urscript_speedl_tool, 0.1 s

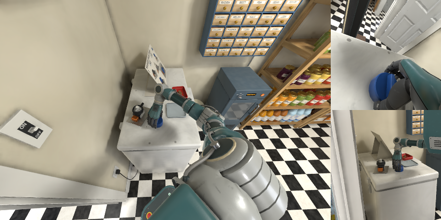R -52 626 415, 0 100 0, -42 0 -91, 72, tips 15 2 125, 21 91 125, 4 87 126, -12 85 122, -28 92 108. Base. Head -40 50. Camera 652, 0 77 64, 100 0 0

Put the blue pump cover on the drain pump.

speedl(in_tool([0.000, 0.000, 0.000, 0.00, 0.00, 0.00]), a=5)
rq_move(67)
set_thumb([0.000, 0.000, 0.000])
set_index([0.000, -0.033, -0.004])
set_middle([0.000, 0.000, 0.000])
set_ring([0.000, 0.000, 0.000])
set_little([-0.001, -0.056, -0.001])
set_base([0.000, 0.000, 0.00])
set_head([0.00, 0.00])
